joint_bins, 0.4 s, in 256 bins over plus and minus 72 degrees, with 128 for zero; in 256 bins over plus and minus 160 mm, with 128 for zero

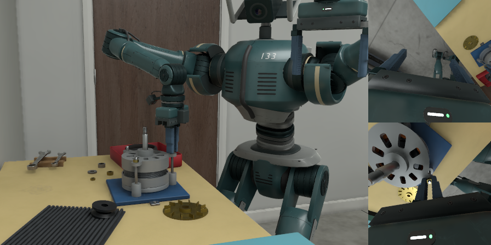R joints 110 35 -112 123 -82 73 163, 355 -110 118, 1 0 -100, -98 -19 -1, 12. L joints 141 52 -122 83 -62 104 -154, 455 352 356, 0 0 -100, 0 -100 0, 110. Torso joints 356. Base. Camera 1206 612 381, -77 -61 -17, -62 78 1

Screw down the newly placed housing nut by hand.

128 128 128 128 128 128 127 63 128 128 128 128 128 128 128 255 128 128 128 128
